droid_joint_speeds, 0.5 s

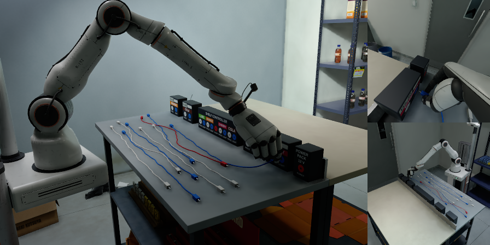R joints 29 33 98 -68 35 117, 648 -412 54, 38 -2 -92, -15 -99 -4, 0, tips 22 52 176, 22 82 178, 9 63 92, -14 60 82, -31 58 74. Torso joints 528. Base. Camera -206 -1062 492, 57 77 -28, 80 -61 -4

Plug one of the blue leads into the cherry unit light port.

[-0.01, 0.04, -0.06, 0.02, -0.01, -0.05, 1.00, -0.001, -0.002, 0.001, 0.000, 0.000, 0.000, 0.000, 0.000, 0.000, 0.000, 0.000, 0.000, 0.000, 0.000, 0.000, 0.000, 0.000, 0.000, 0.000]
